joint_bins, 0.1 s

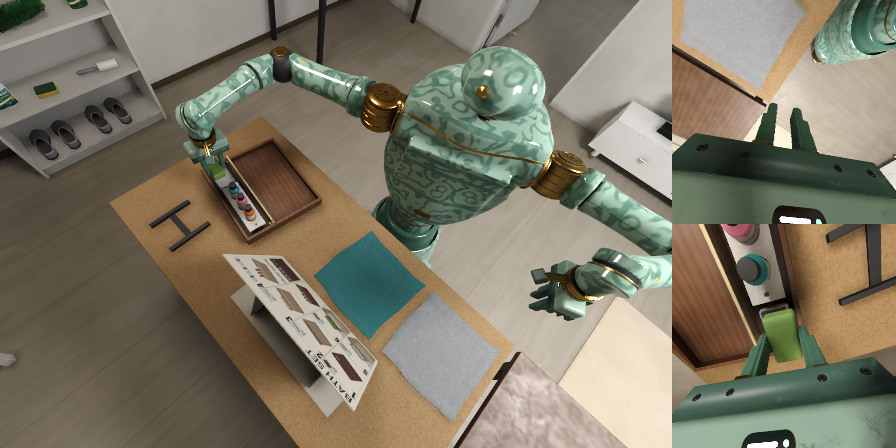R joints 100 99 -93 83 123 -104 -42, 334 -662 916, 1 0 -100, 85 -52 1, 39. L joints 119 65 -87 123 153 -128 15, 398 284 1052, 0 0 -100, -100 1 0, 20. Torso joints 265. Base. Camera 779 -144 1745, -46 -10 -88, -39 91 10

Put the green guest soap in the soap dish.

126 130 124 128 126 135 123 77 128 128 128 128 128 128 128 46 128 128 128 128
